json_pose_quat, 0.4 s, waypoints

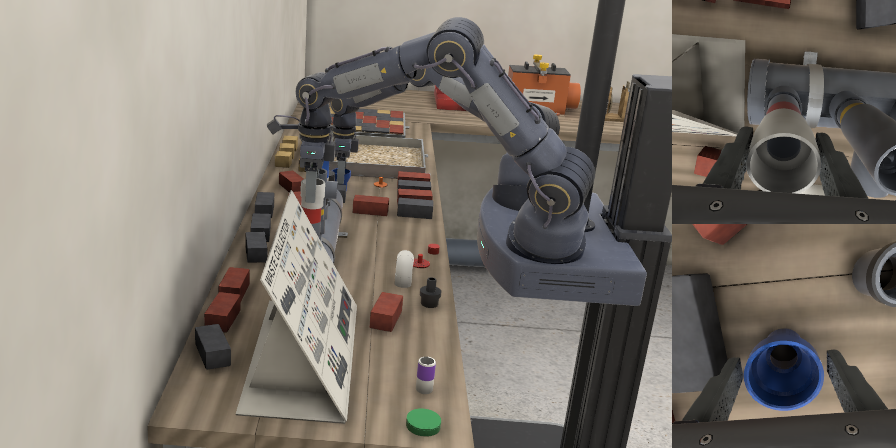R 532 -580 48, 1 0 -100, 0 -100 0, 71. L 561 83 235, 1 0 -100, 0 -100 0, 51. Base. Camera 415 1753 859, 5 -92 -38, -100 -7 5
{"right": {"position": [0.532, -0.580, 0.048], "rotation": [0.000, 1.000, 0.001, 0.003], "gripper": 0.071}, "left": {"position": [0.561, 0.083, 0.235], "rotation": [0.002, 1.000, -0.001, 0.003], "gripper": 0.051}, "base": [0.000, 0.000, 0.000]}

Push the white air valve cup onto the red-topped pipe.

{"right": {"position": [0.533, -0.580, 0.048], "rotation": [0.000, 1.000, 0.001, 0.002]}, "left": {"position": [0.560, 0.082, 0.214], "rotation": [0.002, 1.000, -0.001, 0.001], "gripper": 0.042}}
